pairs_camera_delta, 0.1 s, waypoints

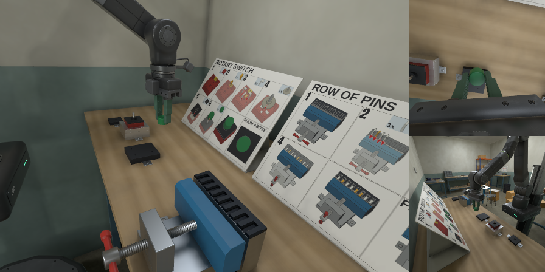R -124 -57 657, -8 91 42, 71 35 -62, 31. Camera 351, 8 -90 -42

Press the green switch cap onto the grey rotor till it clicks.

position x=-72 y=-39 z=+55 rotation rx=+0.3 ry=-0.1 rz=+0.3 grip=-31
